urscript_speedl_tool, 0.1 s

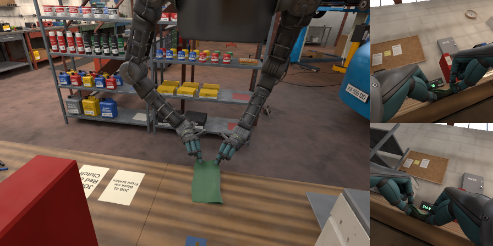R 74 518 663, 26 54 -80, -10 -81 -58, 0, tips 15 39 126, 17 54 126, 6 44 75, -10 40 66. L 139 515 651, -53 54 -66, 10 81 58, 0, tips 15 -39 126, 16 -55 126, 6 -44 74, -10 -40 66. Base. Camera 539, 1 47 88, 100 -3 0

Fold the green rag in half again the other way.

speedl(in_tool([0.002, 0.017, -0.003, 0.29, 0.04, 0.10]), a=5) # right
rq_move(254) # right
set_thumb([0.004, 0.044, -0.014]) # right
set_index([0.009, -0.047, -0.015]) # right
set_middle([0.000, 0.000, -0.015]) # right
set_ring([0.000, 0.000, -0.015]) # right
speedl(in_tool([-0.005, -0.016, 0.001, -0.28, 0.00, -0.12]), a=5) # left
rq_move(255) # left
set_thumb([0.000, -0.020, -0.005]) # left
set_index([0.005, 0.020, -0.005]) # left
set_middle([0.000, 0.000, 0.000]) # left
set_ring([0.000, 0.000, 0.000]) # left
set_base([0.000, 0.000, 0.00])
